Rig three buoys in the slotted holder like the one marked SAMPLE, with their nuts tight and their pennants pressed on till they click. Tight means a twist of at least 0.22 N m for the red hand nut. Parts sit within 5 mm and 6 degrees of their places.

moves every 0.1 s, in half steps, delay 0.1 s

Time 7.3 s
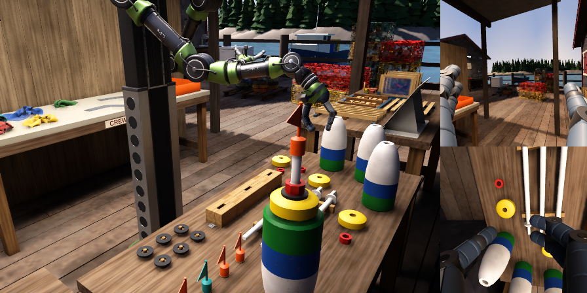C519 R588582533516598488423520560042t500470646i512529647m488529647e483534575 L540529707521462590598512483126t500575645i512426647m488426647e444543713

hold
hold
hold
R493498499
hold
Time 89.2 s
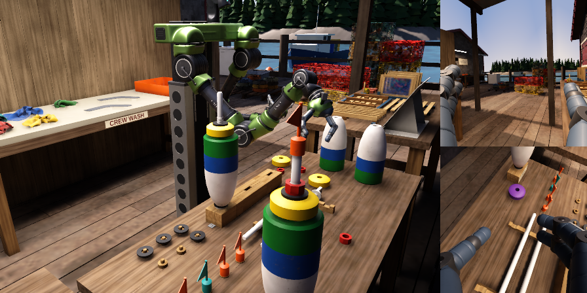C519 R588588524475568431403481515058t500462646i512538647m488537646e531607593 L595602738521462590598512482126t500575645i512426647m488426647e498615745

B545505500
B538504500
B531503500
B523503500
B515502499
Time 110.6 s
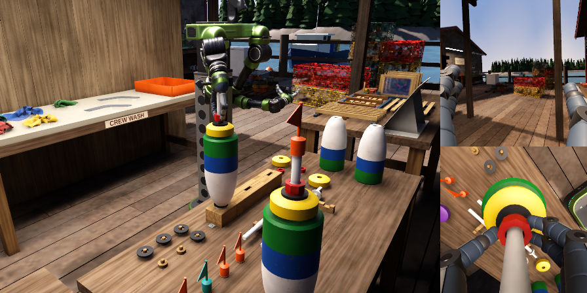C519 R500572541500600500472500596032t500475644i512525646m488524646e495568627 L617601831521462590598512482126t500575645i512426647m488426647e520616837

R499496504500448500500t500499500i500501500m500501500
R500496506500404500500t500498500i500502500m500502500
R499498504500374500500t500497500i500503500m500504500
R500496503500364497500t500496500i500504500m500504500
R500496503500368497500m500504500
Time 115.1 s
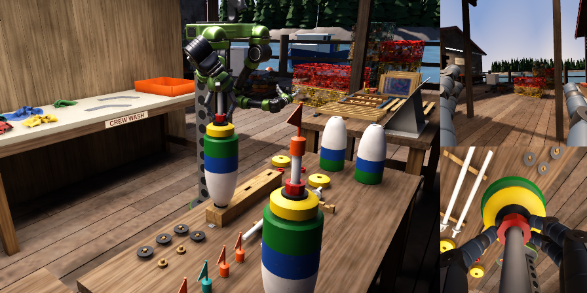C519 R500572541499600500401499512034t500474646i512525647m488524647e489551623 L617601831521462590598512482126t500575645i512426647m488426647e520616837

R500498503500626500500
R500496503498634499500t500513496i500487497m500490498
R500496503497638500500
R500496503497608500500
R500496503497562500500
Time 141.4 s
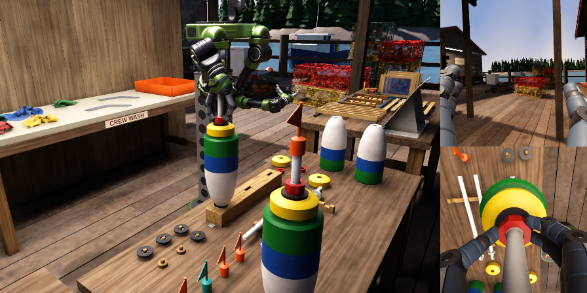C519 R500574541499600499417500556031t500476644i512522646m488525646e490562625 L617601831521462590598512482126t500575645i512426647m488426647e520616837

hold
R502500504500512500500
R502500504500522500500
R502500504501530498500
R503500503501534498500
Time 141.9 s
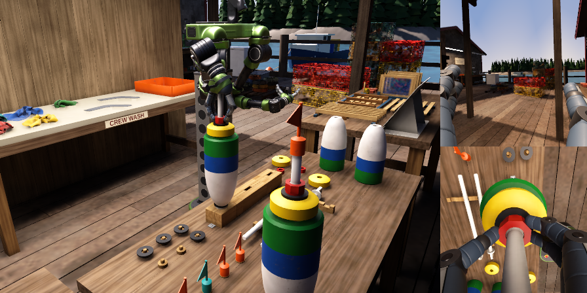C519 R501574541499600500422500562031t500476644i512522646m488525647e491564626 L617601831521462590598512482126t500575645i512426647m488426647e520616837

R502500501500534500500i500485495m500480493
R502500501500534500500
R500500503500524500500
R502500504501514498500
hold
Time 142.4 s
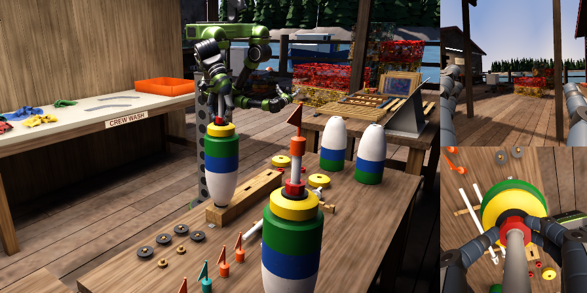C519 R501574541499600500436500577031t500476644i512521646m488526647e492567626 L617601831521462590598512482126t500575645i512426647m488426647e520616837

hold
R500500503500502500500t500516495i500490497m500483495
R502498504500500500500t500505499i500497499m500494499
Rt500499500i500501500m500501500
R500492503t500498500i500502500m500502500
R500464503t500497500i500503500m500503500
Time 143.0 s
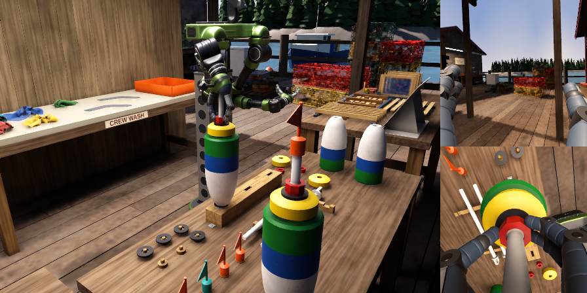C519 R501574541499600499435500576034t500474645i512523646m488528647e492566626 L617601831521462590598512482126t500575645i512426647m488426647e520616837

R499430504t500496500i500504500m500504500
R499400504t500493500i500509500m500505500
R499390504t500495500i500507500m500503499
R500386506
R508390507501500498500t500500501i500501500m500499500
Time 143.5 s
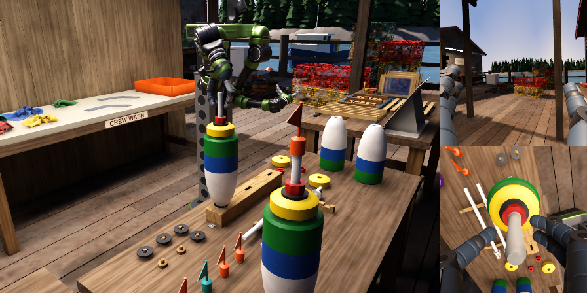C519 R501557541499600500436500577047t500468645i512531646m488533647e492551623 L617601831521462590598512482126t500575645i512426647m488426647e520616837

R542410507505498494500
R580438506511496491500
R608486498512494486500
R615528489512492484500
R601548484509494484500
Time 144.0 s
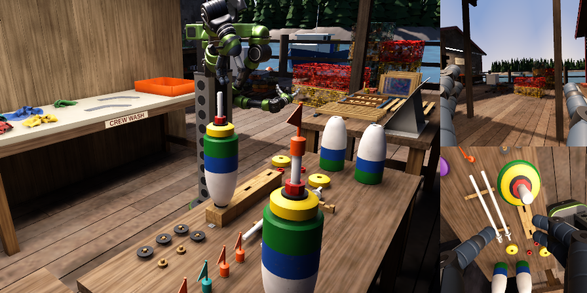C519 R515543541505600506434499575046t500468646i512531646m488532647e499536623 L617601831521462590598512482126t500575645i512426647m488426647e520616837

R577546487506494487500
R545526494
R518510500501498496500
hold
R499496504
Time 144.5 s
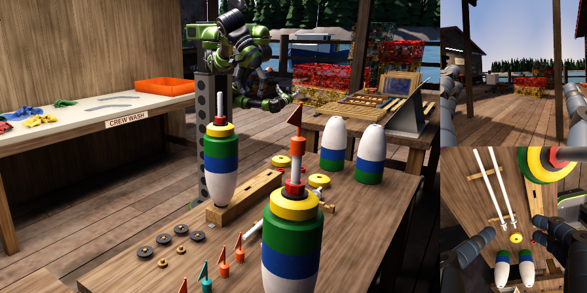C519 R529551539512599511432500573046t500468646i512531646m488532647e503534623 L617601831521462590598512482126t500575645i512426647m488426647e520615837

hold
hold
B500497500
B501491500
B502484500
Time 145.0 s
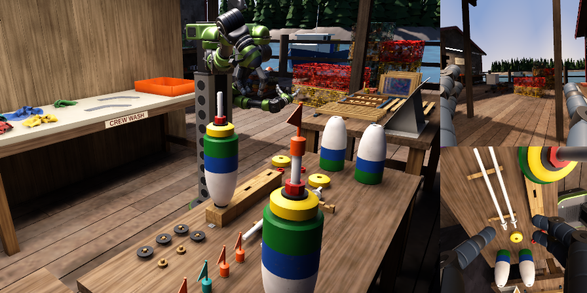C519 R528550538512599511432501573046t500468646i512531646m488532647e502534622 L616602830521462590598512482126t500575645i512426647m488426647e519616836

B503477500
B504471499
B504466499
B505461500
B506455500
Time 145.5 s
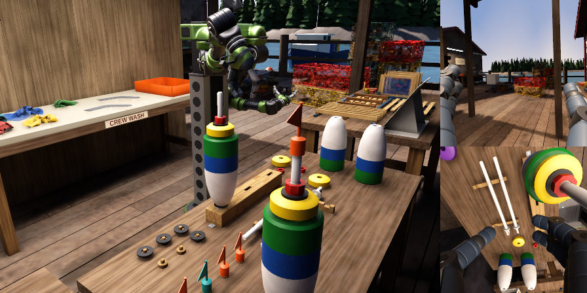C519 R519551524512599511432501573046t500468646i512531646m488532647e493534607 L607601815521462590598512482126t500575645i512426647m488426647e511616822

B506451499
B506447499
B507443499
B508440499
B508438499
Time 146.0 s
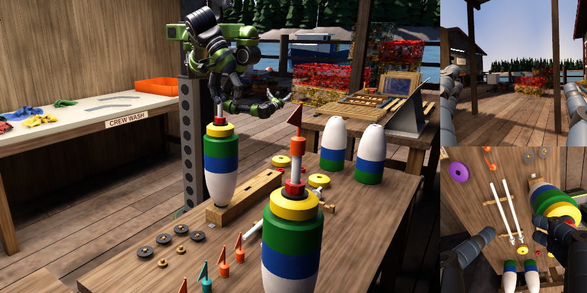C519 R502551498513599511432501573046t500468646i512531646m488532647e477534582 L592601789522462590598512482126t500575645i512426647m488426647e495616797

B508436500
B508434500
B508434499
B508434499
B508435499
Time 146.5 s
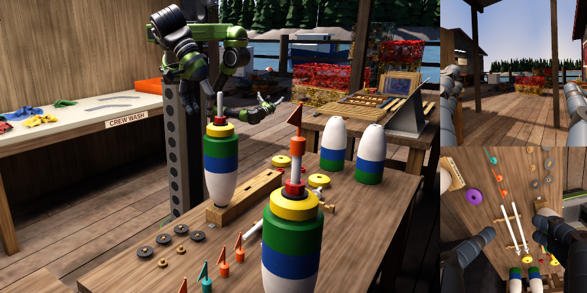C519 R483551467513599511432501574046t500468646i512531646m488532647e458534551 L573601758522462590597512481126t500575645i512426647m488426647e477615766

B508436499
B508439499
B507441499
B507445499
B506448500
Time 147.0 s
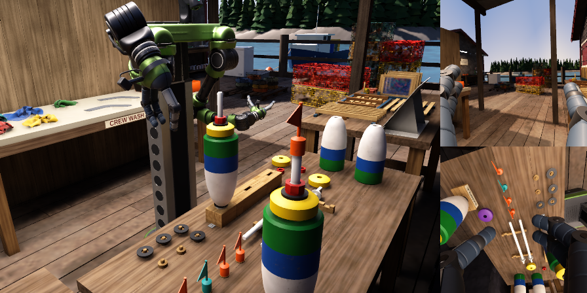C519 R465551439513599511433501574046t500468646i512531646m488532647e440535523 L556601730522462590597512481126t500575645i512426647m488426647e459615737

B506453500
B505457500
B505463499
B504468499
B503475499
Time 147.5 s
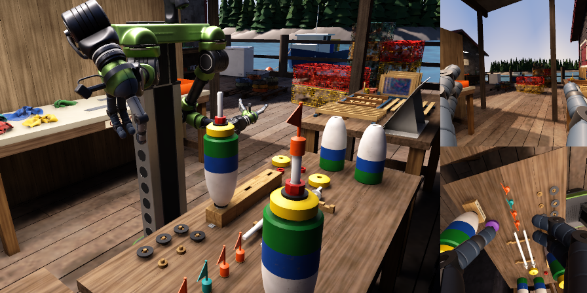C519 R452551419513599511433501574046t500468646i512531646m488532647e428535504 L544601710522462590597512481126t500575645i512426647m488426647e447615718

B502481500
B502487500
B501493500
hold
hold
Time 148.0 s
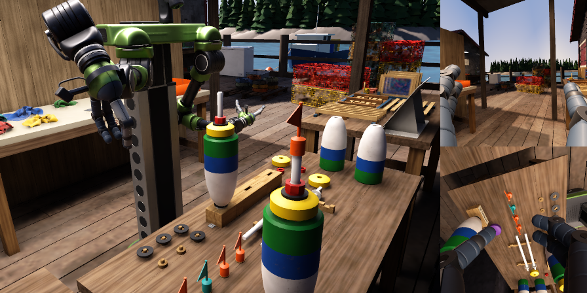C519 R449551414513599511433501574046t500468646i512531646m488532647e425535499 L541601705522462590597512481126t500575645i512426647m488426647e444615713

hold
hold
hold
hold
hold
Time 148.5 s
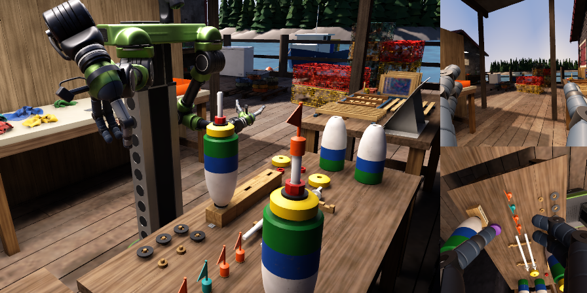C519 R449551414513599511433501574046t500468646i512531646m488532647e424534499 L541601705522462590597512481126t500575645i512426647m488426647e444616713

hold
R500498506 L500502503
R499508504e500508500 L500510503e502512501
R499524504e500524500 L500526503e502528501
R500544503e500542500 L500544503e500544500
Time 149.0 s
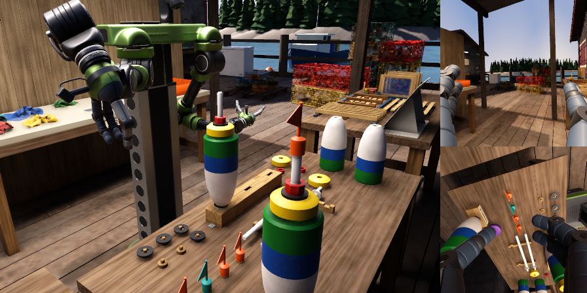C519 R449553415513599511433501574046t500468646i512531646m488532647e424536499 L541603705523462590597512481126t500575645i512426647m488426647e444617713

R500556503e500556500 L500558503e502550501
R500558503e500560500 L500560503e502550501
R499552504e500554500 L500556503e502548501
R499544504e500546500 L499548504e502548501
R499542504e500544500 L499546504e502550501
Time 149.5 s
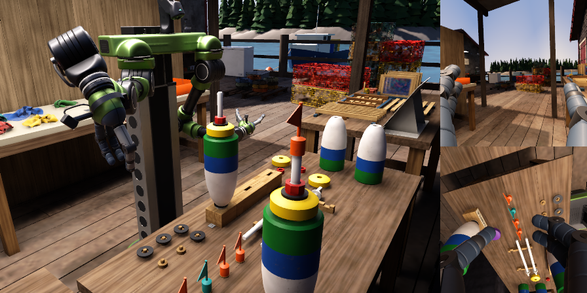C519 R449566414513599511433501574046t500468646i512531646m488532647e424549499 L541616705523462590597512481126t500575645i512426647m488426647e444628713

R499538504e500538500 L500540503e502550501
R499526504e500526500 L500528503e502540501
hold
hold
hold
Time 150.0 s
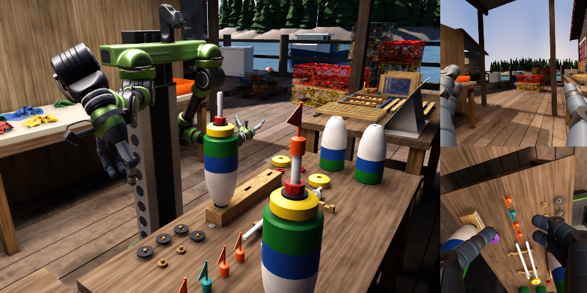C519 R449571414513599511433501574046t500468646i512531646m488532647e424554499 L541621705522462590597512481126t500575645i512426647m488426647e444636713

hold
R500498503
hold
R513506509497498503500
R533520520496496507500
R558544534494494513500
R577566545490492518500
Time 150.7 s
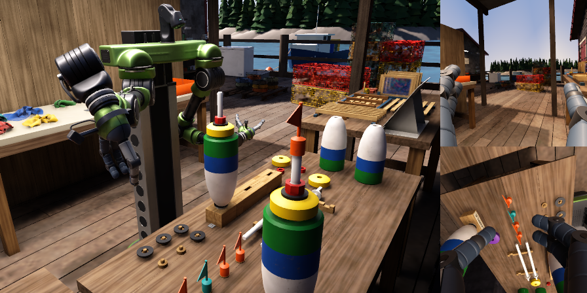C519 R452573416510599509432500573046t500468646i512531646m488532647e428562499 L541621705522462590597512481126t500575645i512426647m488426647e444636713

R580592548490490518500
R571612543491490513500
R553630530495492506500
R541640520497494503500
R532644515500494500500
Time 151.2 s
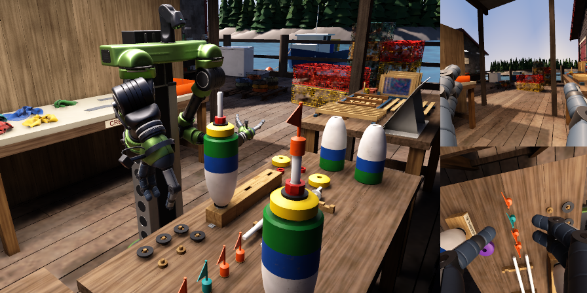C519 R468597424499600503427498568046t500468646i512531646m488532647e439590506 L541621705523462590597512481126t500575645i512426647m488426647e444636713

R529646512498494499500
R526646512
R528646514496496499500
R524640515
R519632514496496499500
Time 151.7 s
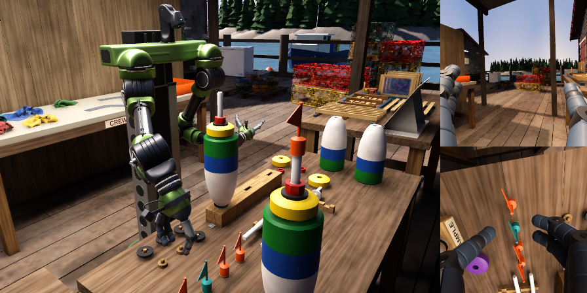C519 R474631427500600502424499565046t500468646i512531646m488532647e440609515 L541621705522462590597512481126t500575645i512426647m488426647e444636713

R512614513
R509592511
R505560507
R502530504
hold
